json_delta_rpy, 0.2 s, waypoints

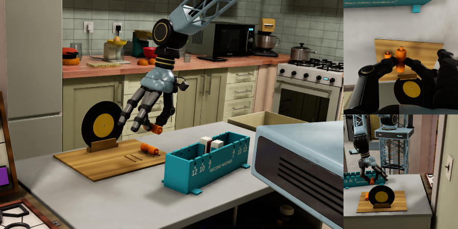R 834 134 126, -5 15 -99, -36 92 16, 16, tips 0 -21 175, 30 101 174, 0 18 178, -30 101 173. Camera -338 605 486, 88 -40 -25, -40 -92 7

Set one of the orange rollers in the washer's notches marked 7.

{"arm": {"position": {"x": -25.0, "y": -47.0, "z": 13.6}, "rotation": {"roll": 3.3, "pitch": 2.1, "yaw": 1.6}, "grip": 0.00, "thumb": {"thumb_x": 0.0, "thumb_y": 9.0, "thumb_z": -3.0}, "index": {"index_x": 0.0, "index_y": -2.2, "index_z": 1.0}, "middle": {"middle_x": 0.0, "middle_y": -15.0, "middle_z": -6.0}, "ring": {"ring_x": 0.0, "ring_y": -4.9, "ring_z": 2.0}}}
